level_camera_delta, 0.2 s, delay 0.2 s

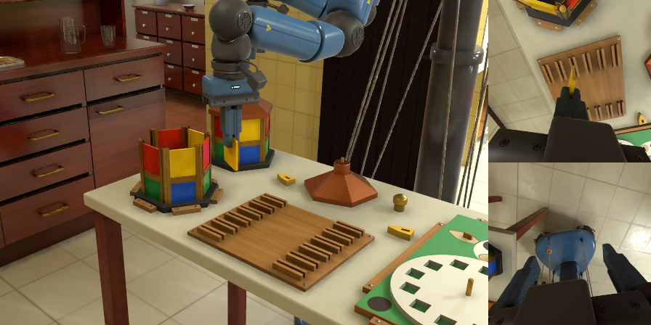R 40 321 1688, 0 100 0, 31 0 95, 94. L -21 352 976, 1 100 -1, 93 0 37, 3. Base. Camera 526, 0 38 93, 100 -1 0

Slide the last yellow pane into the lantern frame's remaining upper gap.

R500500500 L424481561501532500497 B500500500
